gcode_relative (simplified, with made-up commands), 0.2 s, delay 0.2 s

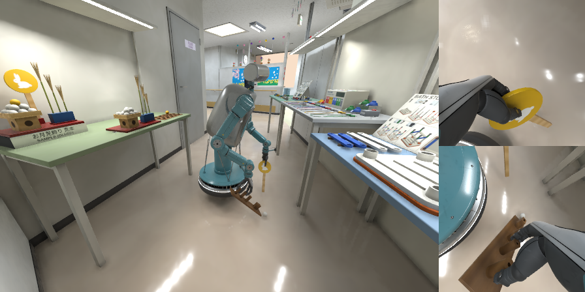R 194 -288 278, -57 -27 -78, 72 30 -63, 78, tips 15 4 125, 21 97 127, 4 95 126. L 399 198 255, -2 -66 -75, 13 -75 65, 4, tips 16 -38 125, 22 -56 125, 4 -57 125. Base. Camera 224 -1296 1036, -18 91 -37, 98 19 -1

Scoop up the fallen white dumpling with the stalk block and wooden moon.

T1 G91 G1 X10.2 Y3.0 Z-11.9 A0.0 B-0.1 C-0.6 S63.1
T2 G91 G1 X0.0 Y0.0 Z0.0 A0.0 B0.0 C0.0 S0.0
